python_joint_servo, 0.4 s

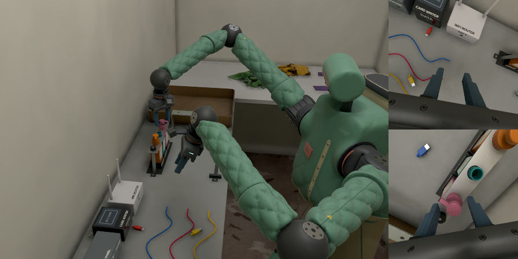R joints -34 123 36 111 114 -78 101, 689 -416 151, 0 0 -100, 89 45 0, 52. L joints 102 36 -82 117 -96 87 -111, 706 12 204, 39 -16 -91, -23 -97 7, 37. Torso joints 478. Camera 916 1032 948, -22 -84 -50, -97 25 0
right.servo_j([-0.586, 2.143, 0.624, 1.936, 1.992, -1.368, 1.759])
right.gripper.move(0.052)
left.servo_j([1.783, 0.627, -1.426, 2.040, -1.678, 1.511, -1.932])
left.gripper.move(0.037)
torso.move(0.478)

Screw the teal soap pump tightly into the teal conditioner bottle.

right.servo_j([-0.500, 2.066, 0.651, 1.977, 1.997, -1.483, 1.555])
right.gripper.move(0.055)
left.servo_j([1.785, 0.625, -1.425, 2.038, -1.676, 1.513, -1.932])
torso.move(0.477)
